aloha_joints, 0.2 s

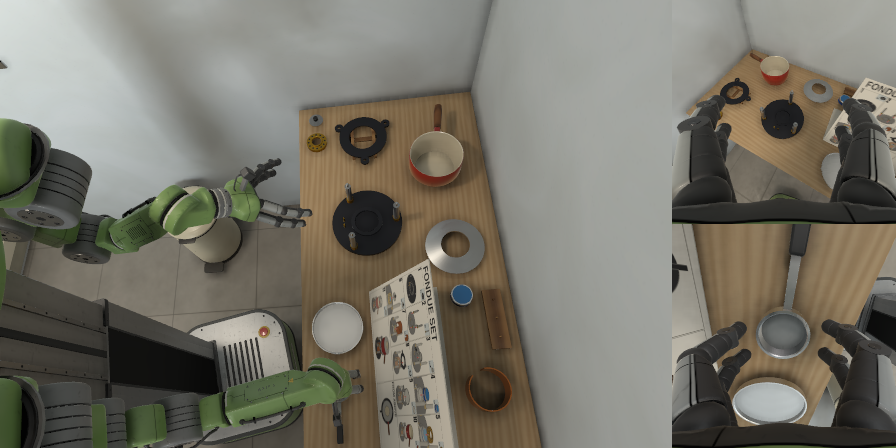R joints -1 -12 27 75 145 109 -32, 429 -193 795, 0 0 -100, -100 4 0, 83, tips 19 -49 147, 18 50 147, -18 50 147, -18 -50 147. L joints -16 -61 70 116 127 91 -91, 458 200 1162, 79 21 -58, 26 -96 0, 126, tips 18 74 147, 18 -74 147, -18 -74 147, -18 74 147. Torso joints 816. Base. Camera 549 -294 2040, -1 40 -91, 96 -24 -11
[-0.280, -1.058, 1.219, 2.029, 2.220, 1.589, -1.590, 1.00, 0.018, 0.074, 0.147, 0.018, -0.074, 0.147, -0.018, -0.074, 0.147, -0.018, 0.074, 0.147, -0.013, -0.209, 0.465, 1.310, 2.530, 1.900, -0.559, 0.66, 0.019, -0.049, 0.147, 0.018, 0.050, 0.147, -0.018, 0.050, 0.147, -0.018, -0.050, 0.147, 0.816, 0.000, 0.000, 0.000]

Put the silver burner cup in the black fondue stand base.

[-0.280, -1.058, 1.219, 2.029, 2.220, 1.589, -1.590, 1.00, 0.018, 0.074, 0.147, 0.018, -0.074, 0.147, -0.018, -0.074, 0.147, -0.018, 0.074, 0.147, -0.014, -0.193, 0.437, 1.289, 2.554, 1.850, -0.534, 0.58, 0.019, -0.043, 0.147, 0.018, 0.045, 0.147, -0.018, 0.045, 0.147, -0.018, -0.045, 0.147, 0.816, 0.000, 0.000, 0.000]
